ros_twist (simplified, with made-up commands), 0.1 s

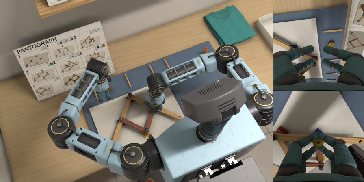R 369 19 899, -1 0 -100, -71 -71 1, 0, tips 19 -8 130, 19 6 130, -19 6 130, -19 -7 131. L 501 227 958, 1 0 -100, 99 -11 1, 19, tips 19 17 109, 19 -17 109, -19 -18 109, -19 17 109. Base. Camera -139 309 2242, 41 -16 -90, -39 -92 -1

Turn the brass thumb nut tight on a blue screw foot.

right_twist: {linear: {x: -0.001, y: -0.001, z: -0.010}, angular: {x: -0.08, y: 0.01, z: -1.97}}
right_gripper: {position: 0.000}
right_thumb: {thumb_x: 0.000, thumb_y: 0.000, thumb_z: 0.000}
right_index: {index_x: 0.000, index_y: 0.000, index_z: 0.000}
right_middle: {middle_x: 0.000, middle_y: 0.000, middle_z: 0.000}
right_ring: {ring_x: 0.000, ring_y: 0.000, ring_z: 0.000}
left_twist: {linear: {x: 0.000, y: 0.000, z: 0.000}, angular: {x: 0.00, y: 0.00, z: 0.00}}
left_gripper: {position: 0.019}
left_thumb: {thumb_x: 0.000, thumb_y: 0.000, thumb_z: 0.000}
left_index: {index_x: 0.000, index_y: 0.000, index_z: 0.000}
left_middle: {middle_x: 0.000, middle_y: 0.000, middle_z: 0.000}
left_ring: {ring_x: 0.000, ring_y: 0.000, ring_z: 0.000}
cmd_vel: {linear: {x: 0.000, y: 0.000}, angular: {z: 0.00}}
